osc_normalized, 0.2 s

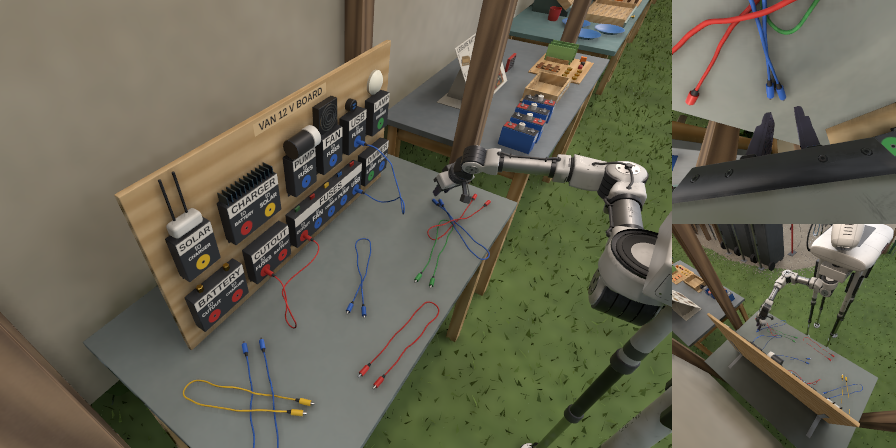R 766 -348 71, 43 -25 -87, 49 87 0, 29. Base. Camera 382 733 946, 45 -58 -68, -80 -60 -1

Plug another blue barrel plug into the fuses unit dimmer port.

[0.108, -0.037, -0.087, 0.000, 0.000, 0.000, 0.63, 0.000, 0.000, 0.000]
